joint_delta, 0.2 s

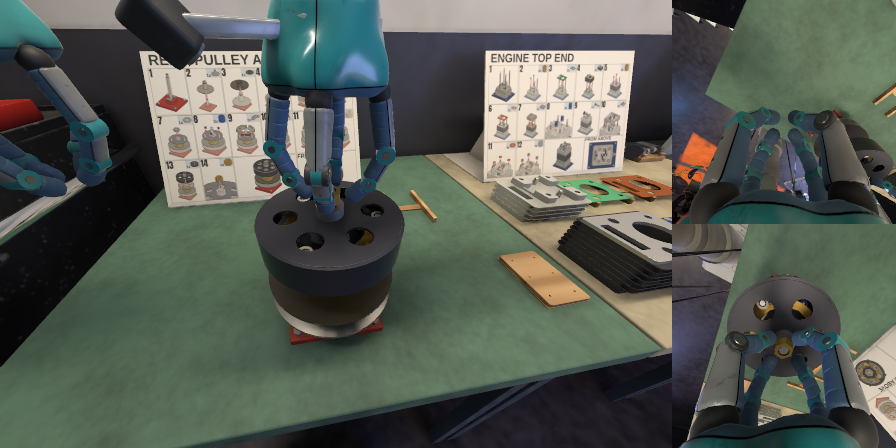R joints 102 33 -91 113 -82 70 -66, 340 -37 171, 0 1 -100, 96 -29 0, 28, tips 0 -21 123, 21 0 123, 0 21 123, -20 0 123. L joints 126 51 -127 122 -65 46 63, 371 181 188, -1 -1 -100, 99 -13 0, 18, tips 0 15 123, 15 0 123, 0 -16 124, -15 0 123. Torso joints 464. Base. Head -9 38. Camera 162 -14 270, 78 -13 -62, -16 -99 0

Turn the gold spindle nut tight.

R492500509498498509204501t500500500i501500500m500501500r500500500 L501501501500501501499499t500499500i500500501m500500500r500500500 B500500500
